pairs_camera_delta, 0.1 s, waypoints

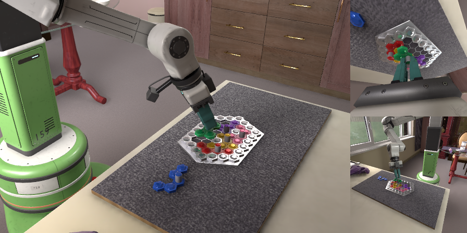R 80 11 852, 40 72 57, -29 -49 82, 13. Base. Camera 524, 0 -86 -52

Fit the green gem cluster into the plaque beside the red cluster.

position x=-10 y=-5 z=+14 rotation rx=+0.0 ry=-11.0 rz=-6.2 grip=-13 | base forward=+0 left=+0 turn_left=+0.0
